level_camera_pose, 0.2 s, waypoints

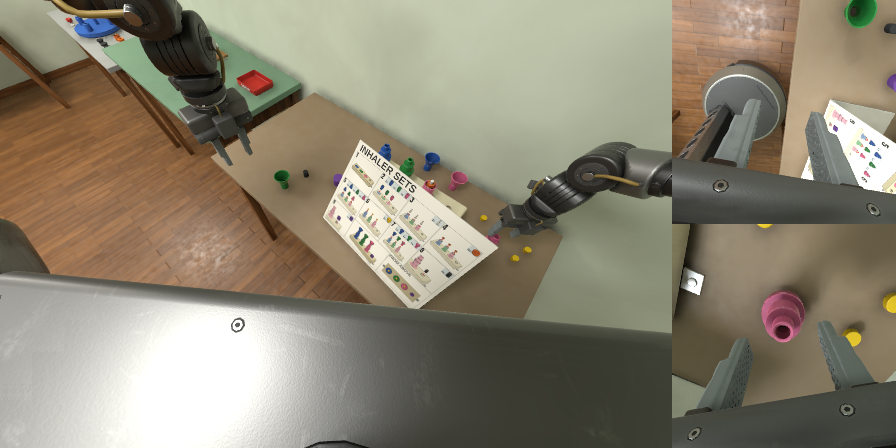R 508 613 299, 0 100 0, 100 0 -9, 56. L -222 369 378, 0 100 0, 77 0 64, 40. Camera 1540, 0 88 47, 100 0 0
R627653325500600500600500491056 L445592344500600500577500564040

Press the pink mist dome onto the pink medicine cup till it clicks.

R627653325500600500600500490056
